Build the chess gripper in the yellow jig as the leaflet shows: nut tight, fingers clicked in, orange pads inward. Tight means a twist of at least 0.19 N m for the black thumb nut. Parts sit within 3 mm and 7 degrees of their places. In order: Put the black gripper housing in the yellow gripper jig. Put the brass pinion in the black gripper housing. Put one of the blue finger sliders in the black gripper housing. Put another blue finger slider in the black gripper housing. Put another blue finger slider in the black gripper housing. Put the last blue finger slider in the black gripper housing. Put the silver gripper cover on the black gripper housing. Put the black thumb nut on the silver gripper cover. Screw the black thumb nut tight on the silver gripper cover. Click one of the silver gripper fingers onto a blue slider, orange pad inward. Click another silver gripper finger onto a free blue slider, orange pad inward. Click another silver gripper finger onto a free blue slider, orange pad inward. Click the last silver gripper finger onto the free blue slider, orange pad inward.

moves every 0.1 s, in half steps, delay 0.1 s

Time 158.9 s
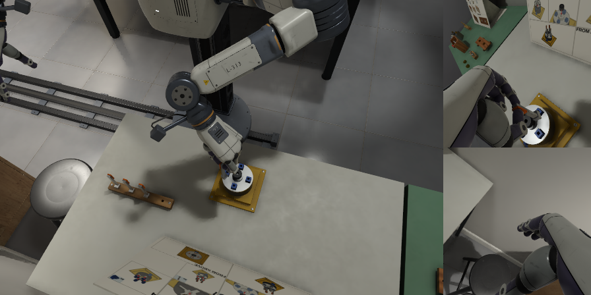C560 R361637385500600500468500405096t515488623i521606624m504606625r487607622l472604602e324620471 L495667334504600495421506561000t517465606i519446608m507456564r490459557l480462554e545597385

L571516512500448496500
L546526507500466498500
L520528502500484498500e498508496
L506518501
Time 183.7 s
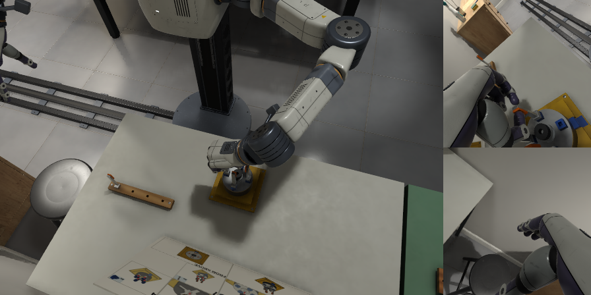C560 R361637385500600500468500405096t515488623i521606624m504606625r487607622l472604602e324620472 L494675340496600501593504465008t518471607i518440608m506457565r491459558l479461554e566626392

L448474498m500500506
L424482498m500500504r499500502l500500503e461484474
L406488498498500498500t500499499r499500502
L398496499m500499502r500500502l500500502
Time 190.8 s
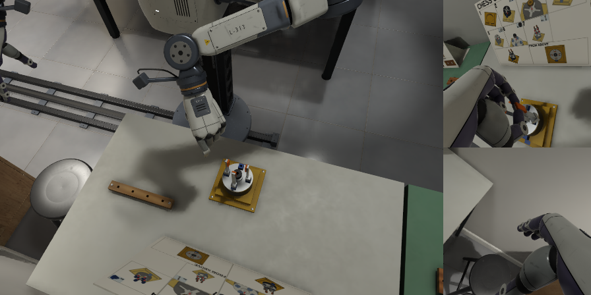C560 R361637385500600500468500405096t515488623i521606624m504606625r487607622l472604602e324620472 L483654344499600496458503590001t518466606i519444608m507457564r491459558l480462554e551589392

L580494507500424498500e502498502
L578498506500426498500e502500500
L562510505502440498500
L546526503502456498500
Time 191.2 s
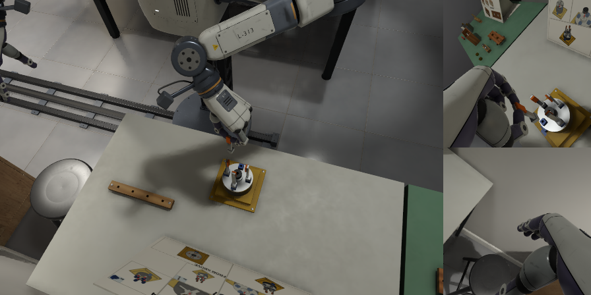C560 R361637385500600500468500405096t515488623i521606624m504606625r487607622l472604602e324620472 L500653345501600495417504556001t518466606i519444608m507457564r491459558l480462554e553589393

L524550503502476496500
L508568501
L498568500
L498558500e491518487
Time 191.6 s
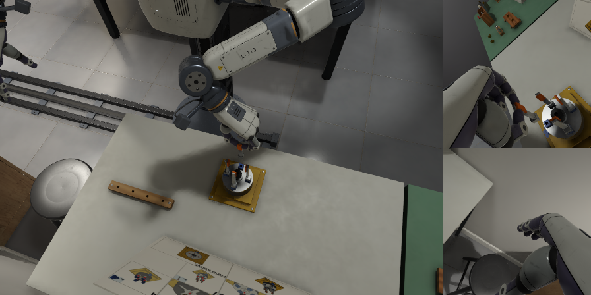C560 R361637385500600500468500405096t515488623i521606624m504606625r487607622l472604602e324620472 L504664345503600496410504543001t518466606i519444608m507457564r491459558l480462554e553594391

L500540500e495508493
L500522500
L500510502
hold
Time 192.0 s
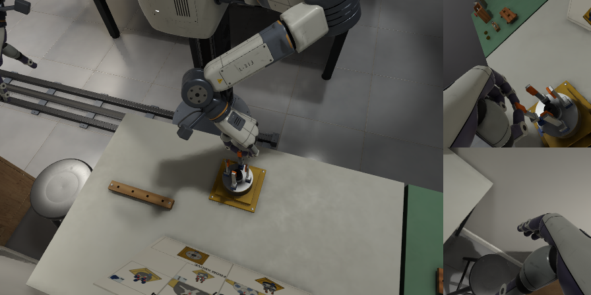C560 R361637385500600500468500405096t515488623i521606624m504606625r487607622l472604602e324620472 L504672345503600496410505543001t518466606i519444608m507457564r491459558l480462554e551596389

hold
hold
L500504498
L500508498500502500500
L500508500
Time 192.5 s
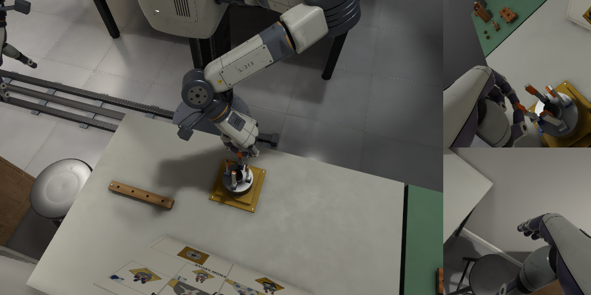C560 R361637385500600500468500405096t515488623i521606624m504606625r487607622l472604602e324620472 L504672345503600496410504543001t518466606i519444608m507457564r491459558l480462554e551597388

L500504500
L500502500
L500504500
L500504500
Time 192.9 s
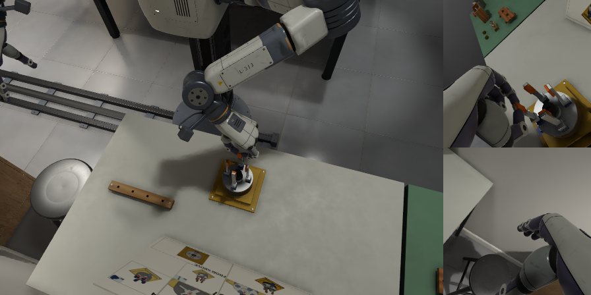C560 R361637385500600500468500405096t515488623i521606624m504606625r487607622l472604602e324620472 L504674345503600496410504544001t518466606i519444608m507457564r491459558l480462554e551597388

L500504500
hold
L500502500
hold
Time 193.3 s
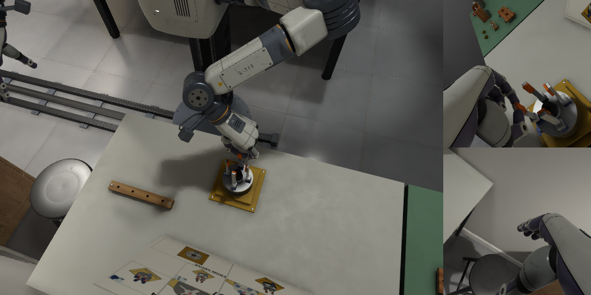C560 R361637385500600500468500405096t515488623i521606624m504606625r487607622l472604602e324620472 L504674345503600496410504544001t518466606i519444608m507457564r491459558l480462554e551598388

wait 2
L500504500
L500510500
L500512500
L500512500
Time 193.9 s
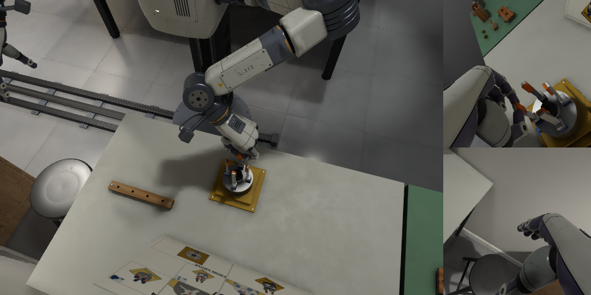C560 R361637385500600500468500405096t515488623i521606624m504606625r487607622l472604602e324620472 L504675345503600496410504544001t518466606i519444608m507457564r491459558l480462554e551598388

L500510500
L500508500
hold
hold
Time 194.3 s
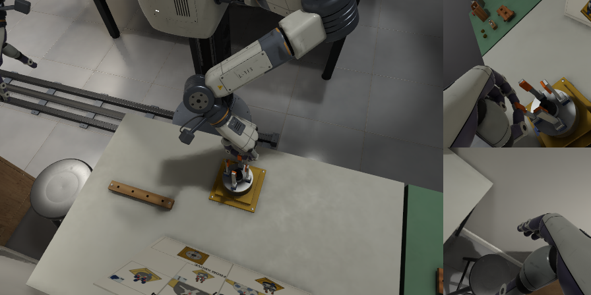C560 R361637385500600500468500405096t515488623i521606624m504606625r487607622l472604602e324620472 L504677345503600496410505544000t518466606i519444608m507457564r491459558l480462554e551599387

L500500500
L500494500
hold
hold
hold
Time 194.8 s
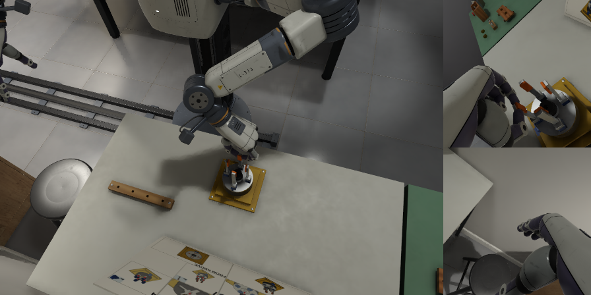C560 R361637385500600500468500405096t515488623i521606624m504606625r487607622l472604602e324620472 L504676345503600496410504544000t518466606i519444608m507457564r491459558l480462554e551599387

L500500500t500498499i501503499l500501500
Lt500500499i500501500l500500501
Lt500502500i500498500l500499500
L500496500t500505501i499496499l500499500
L500480500t499511500i498488499m500500503r500500502l500500501
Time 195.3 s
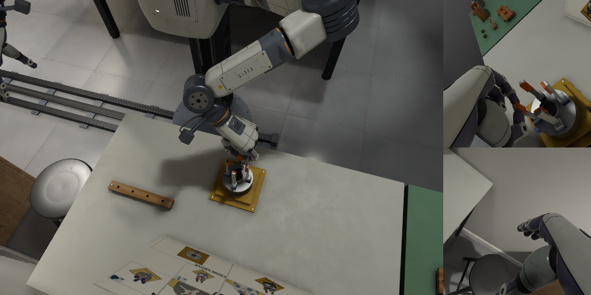C560 R361637385500600500468500405096t515488623i521606624m504606625r487607622l472604602e324620472 L504676345503600496410504544002t518467606i518443609m507457564r491459558l479462554e551599387

L500460502t499511501i498487499m500500506r500501504l500500503
L501442508t499504500i499492500m500500506e510472517
L502430518m500500506r500502503l500499503e514466524
L503430545t500498499m500500504r500500502l500500503
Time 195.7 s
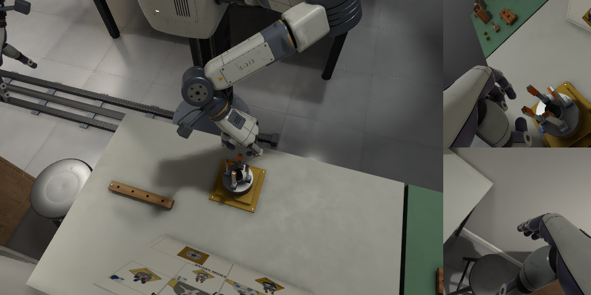C560 R361637385500600500468500405096t515488623i521606624m504606625r487607622l472604602e324620472 L504669346503600496410504544019t517478607i517430608m507457569r491460561l479462557e552596389

L507438567m500500503r500500502l500500502
L508452571
L507466563r499500502
L504484537
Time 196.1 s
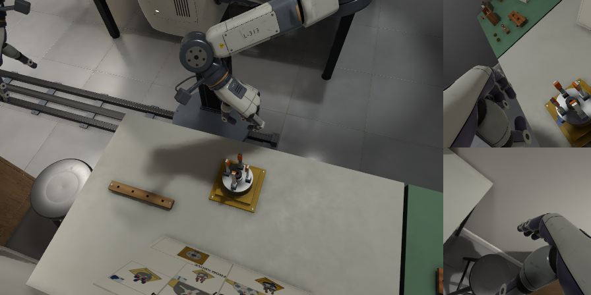C560 R361637385500600500468500405096t515488623i521606624m504606625r487607622l472604602e324620472 L505655358503600495410505544017t517476606i517431608m507457573r491461564l478461559e558591396

hold
Lm500500501r500499501
Lr500499501
hold
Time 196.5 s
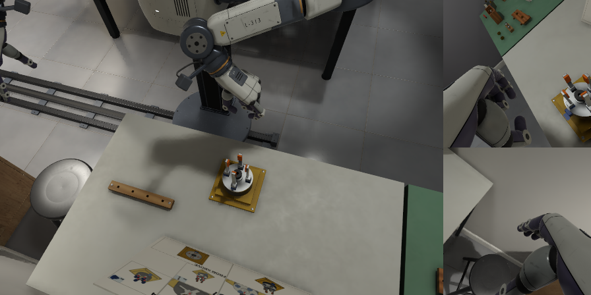C560 R361637385500600500468500405096t515488623i521606624m504606625r487607622l472604602e324620472 L506653363503600496410505544017t517476606i517431608m507457574r490460565l478461559e559590397

hold
hold
L500500500
hold
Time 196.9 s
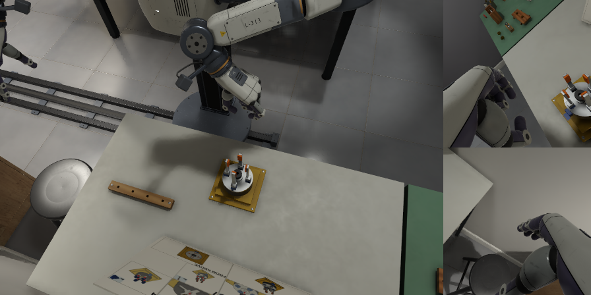C560 R361637385500600500468500405096t515488623i521606624m504606625r487607622l472604602e324620472 L506653363503600496410504544017t517476606i517431608m507457574r490460566l478461559e559590397

hold
hold
hold
hold
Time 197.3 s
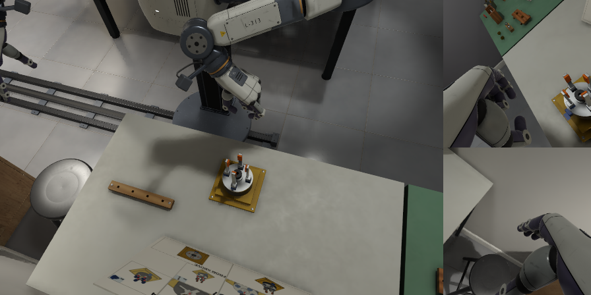C560 R361637385500600500468500405096t515488623i521606624m504606625r487607622l472604602e324620472 L506653363503600496410504544017t517476606i517431608m507457574r490460566l478461559e559590397

hold
hold
hold
hold
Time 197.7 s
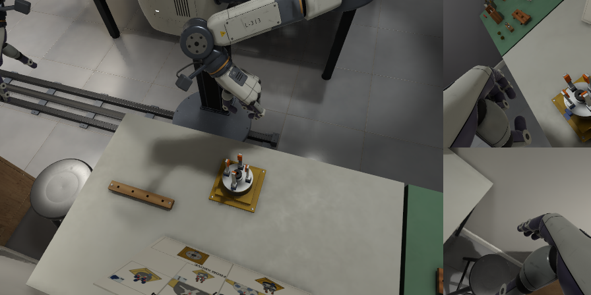C560 R361637385500600500468500405096t515488623i521606624m504606625r487607622l472604602e324620472 L506653363503600496410504544017t517476606i517431608m507457574r490460566l478461559e559590397

done
